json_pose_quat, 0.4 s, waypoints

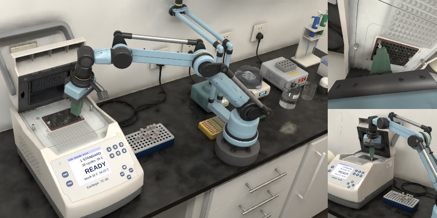R 511 -242 205, 11 -18 -98, 85 52 0, 0. Camera 894 723 1007, -48 -64 -60, -83 55 8
{"arm": {"position": [0.511, -0.242, 0.205], "rotation": [0.092, 0.487, 0.867, -0.052], "gripper": 0.000}}

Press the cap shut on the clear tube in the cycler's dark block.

{"arm": {"position": [0.503, -0.232, 0.200], "rotation": [0.091, 0.487, 0.867, -0.051]}}
